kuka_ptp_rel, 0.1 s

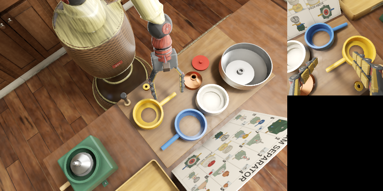R joints -24 -7 53 106 -75 24 -64, 517 85 136, 48 -21 -85, -40 -91 0, 99. Torso joints 190. Camera 764 -96 939, -34 10 -94, 54 83 -11

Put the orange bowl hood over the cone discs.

PTP_REL {A1 -3.41, A2 -1.15, A3 4.03, A4 -2.59, A5 -4.08, A6 0.94, A7 3.37}
